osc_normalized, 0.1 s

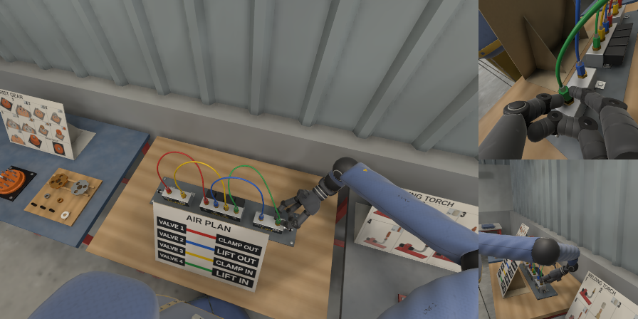R 561 -184 92, -64 54 -54, 76 51 -40, 0, tips 0 -1 169, 15 27 177, -15 -25 119. Base. Camera 195 -134 1063, 52 19 -84, 33 -94 -1

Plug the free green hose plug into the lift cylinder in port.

[-0.002, 0.003, -0.017, 0.000, 0.000, 0.000, 0.99, 0.000, 0.000, 0.000, 0.000, 0.000, 0.000, 0.000, 0.000, 0.000, 0.000, 0.000, 0.000]
